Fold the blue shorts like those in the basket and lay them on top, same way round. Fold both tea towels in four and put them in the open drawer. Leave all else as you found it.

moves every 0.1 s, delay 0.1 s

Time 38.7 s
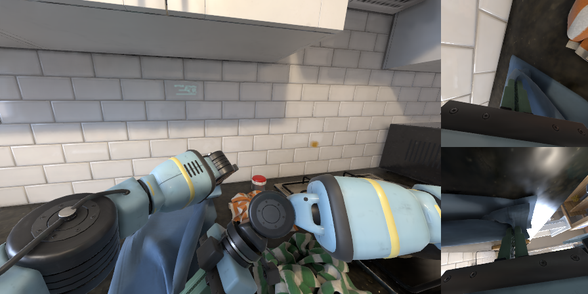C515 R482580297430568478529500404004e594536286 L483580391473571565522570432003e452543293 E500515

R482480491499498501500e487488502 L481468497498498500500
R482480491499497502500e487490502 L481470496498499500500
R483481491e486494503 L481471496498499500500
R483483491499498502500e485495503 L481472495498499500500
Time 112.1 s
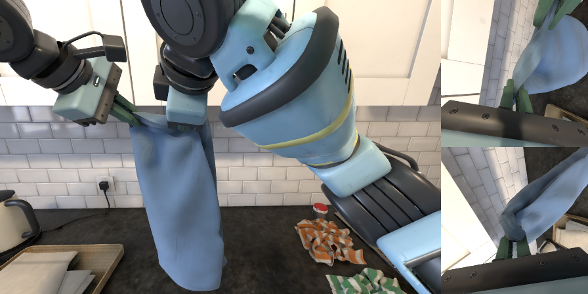C515 R483510333475556579497581442009e553531299 L456510341528557577497581442007e383525276 E500515

hold
hold
hold
hold
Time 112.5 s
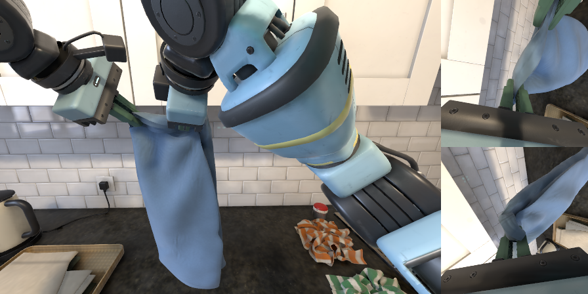C515 R483510333475556579497581442009e553531299 L456510341528557577497581442007e383525276 E500515

hold
hold
hold
hold
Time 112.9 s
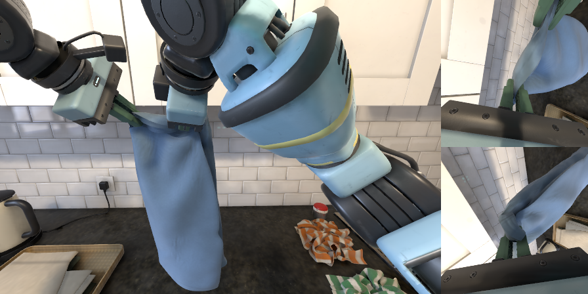C515 R483510333475556579497581442009e553531299 L456510341528557577497581442007e383525276 E500515

hold
hold
hold
hold
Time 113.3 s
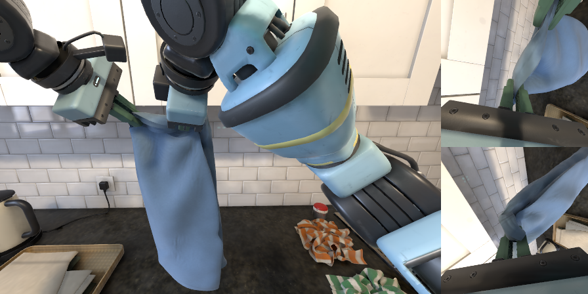C515 R483510333475556579497581442009e553531299 L456510341528557577497581442007e383525276 E500515

hold
hold
hold
hold
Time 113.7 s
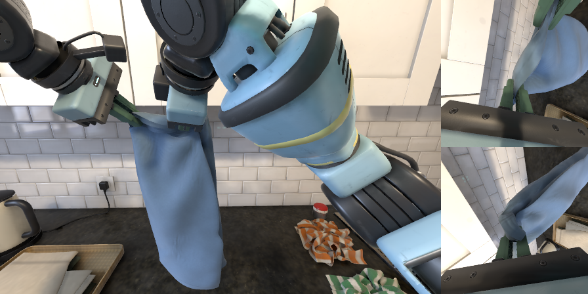C515 R483510333475556579497581442009e553531299 L456510341528557577497581442007e383525276 E500515

hold
hold
hold
hold
